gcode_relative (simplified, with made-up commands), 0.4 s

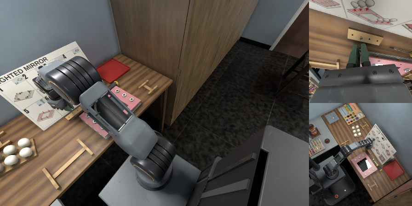R 595 21 857, 0 1 -100, 39 -92 -1, 8. Base. Head -55 53. Camera -17 106 1454, 35 -50 -80, -82 -57 0

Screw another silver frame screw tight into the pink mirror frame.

G91 G1 X-16.0 Y-45.8 Z22.6 A0.4 B-0.1 C29.6 S0.5
